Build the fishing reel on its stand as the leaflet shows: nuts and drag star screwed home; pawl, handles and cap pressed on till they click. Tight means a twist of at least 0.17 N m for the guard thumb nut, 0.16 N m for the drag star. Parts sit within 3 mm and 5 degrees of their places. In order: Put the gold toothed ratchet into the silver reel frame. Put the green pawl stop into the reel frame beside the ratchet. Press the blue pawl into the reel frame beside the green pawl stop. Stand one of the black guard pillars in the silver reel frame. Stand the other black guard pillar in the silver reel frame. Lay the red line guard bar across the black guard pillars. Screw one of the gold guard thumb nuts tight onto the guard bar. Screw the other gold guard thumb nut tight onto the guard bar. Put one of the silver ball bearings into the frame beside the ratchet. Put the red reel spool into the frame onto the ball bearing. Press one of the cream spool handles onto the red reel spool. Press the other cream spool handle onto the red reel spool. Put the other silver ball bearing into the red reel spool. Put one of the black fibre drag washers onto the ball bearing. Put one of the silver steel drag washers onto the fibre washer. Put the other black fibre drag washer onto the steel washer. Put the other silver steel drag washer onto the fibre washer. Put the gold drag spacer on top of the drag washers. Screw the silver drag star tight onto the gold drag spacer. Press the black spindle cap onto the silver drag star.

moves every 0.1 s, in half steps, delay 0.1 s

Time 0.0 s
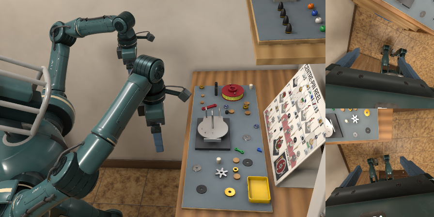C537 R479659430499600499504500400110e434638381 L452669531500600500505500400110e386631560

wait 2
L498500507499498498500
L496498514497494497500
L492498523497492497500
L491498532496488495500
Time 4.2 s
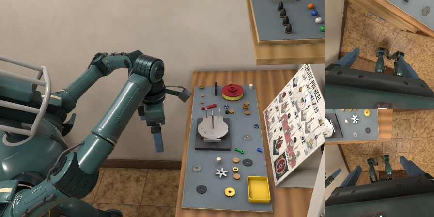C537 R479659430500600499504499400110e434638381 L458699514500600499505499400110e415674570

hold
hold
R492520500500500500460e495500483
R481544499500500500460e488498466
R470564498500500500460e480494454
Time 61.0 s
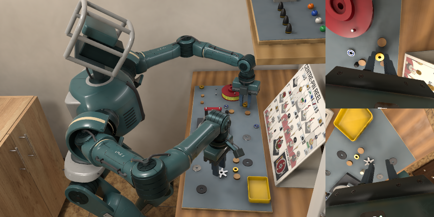C537 R522722450500600500439500421033e473660394 L564735555500600500589500455024e505678603

L437444454500470500500
L432446453501470502500e495470506
L432446453501468502500
L433446451501468502500
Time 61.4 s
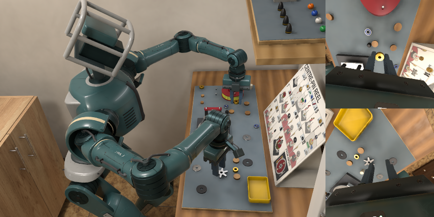C537 R522722450500600500439500421033e473660394 L552724546500600500596500473024e503673605

L433448451499470502500
L437454456501472502500
L456482469500478500500
L476510482500488500500
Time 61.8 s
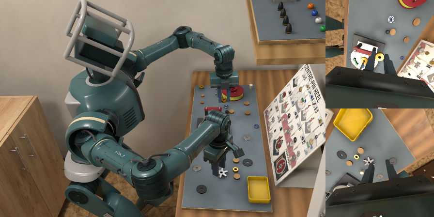C537 R522722450500600500439500421033e473660394 L536713535500600500600500499024e504668603

L490516493
hold
hold
hold
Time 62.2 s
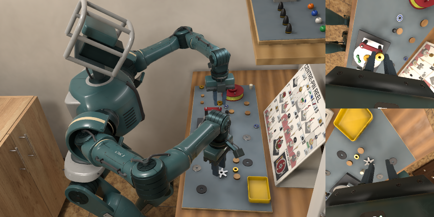C537 R522722450500600500439500421033e473660394 L534715534500600500600500502024e504668603

L500500500
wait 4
L500502500
L500506500
L499510498
L499512498
L500512500
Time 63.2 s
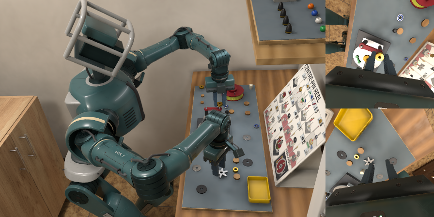C537 R522722450500600500439500421033e473660394 L534716534500600500600500502024e504669603

L500512500
L500508500
hold
hold
L500502500498548501500
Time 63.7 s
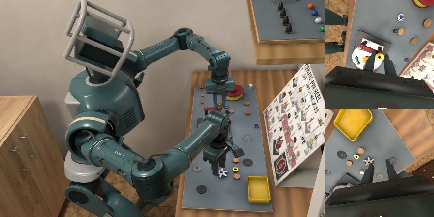C537 R522722450500600500439500421033e473660394 L534718534500600500600500502024e504670603

L500502500498596501500e500502500
L500502500499614498500
L500502500499616498500
L500502500500616500500
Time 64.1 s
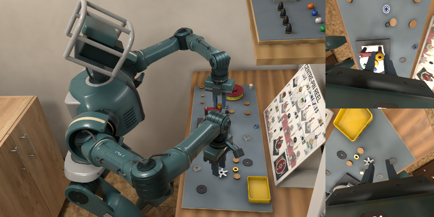C537 R522722450500600500439500421033e473660394 L534718534500600500579500438024e504671603

L500502500500614500500e500500500
L500502500498614499500
L500502500498616499500
L500502500500614500500
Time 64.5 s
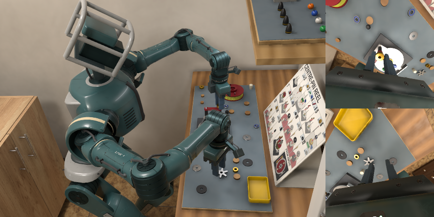C537 R522722450500600500439500421033e473660394 L534718534500600500514500401024e504671603

L500502500500614500500e500500500
L500502500498616501500
L501502502500616500500
L501502502499614498500
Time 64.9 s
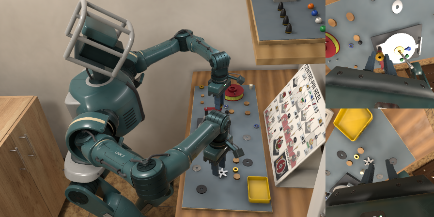C537 R522722450500600500439500421033e473661394 L534718534500600500425500434024e505673603

L501502502498616501500e499502502
L501502502500616500500
L501502502499614498500
L501502502499614498500
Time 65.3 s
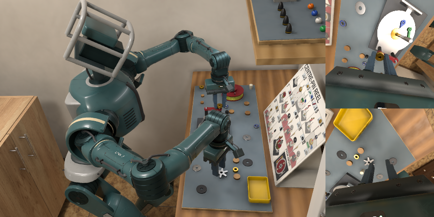C537 R522722450500600500439500421033e473661394 L534718534500600500401500515024e505674603

L501502502499616498500e501502498
L501502502499616498500
L502502501499616498500
L502502501499614498500e500502500
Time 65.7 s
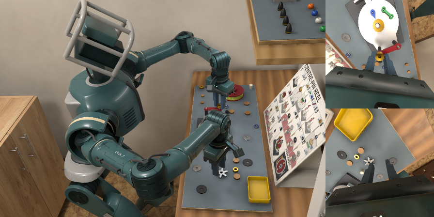C537 R522722450500600500439500421033e473660394 L534718534500600500439500580024e505675603

L502502501498614499500
L502502501498616499500
L502502501498614499500e497502505
L502502499499614498500
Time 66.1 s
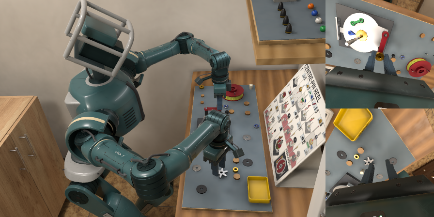C537 R522722450500600500439500421033e473660394 L534718534500600500533500594024e505675603

L502502499499608498500
L502502499498574501500
L502502499500534500515
L502502499500512500511
